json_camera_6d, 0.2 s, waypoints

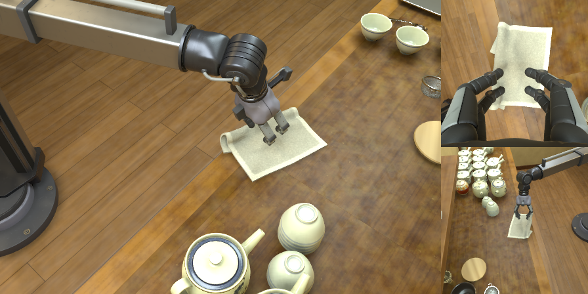R 98 -48 948, 24 41 88, 60 65 -46, 35, tips 18 -26 147, 18 26 146, -18 26 146, -18 -26 147. Camera 791, 1 -61 -79
{"arm": {"position": [0.098, -0.048, 0.948], "rotation": [0.760, -0.644, 0.091, 0.604, 0.648, -0.464], "gripper": 0.035, "thumb": [0.018, -0.026, 0.147], "index": [0.018, 0.026, 0.146], "middle": [-0.018, 0.026, 0.146], "ring": [-0.018, -0.026, 0.147]}}

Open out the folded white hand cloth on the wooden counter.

{"arm": {"position": [0.158, -0.023, 0.930], "rotation": [0.808, -0.588, 0.034, 0.517, 0.681, -0.518], "gripper": 0.035, "thumb": [0.018, -0.026, 0.146], "index": [0.018, 0.026, 0.146], "middle": [-0.018, 0.027, 0.146], "ring": [-0.018, -0.026, 0.147]}}
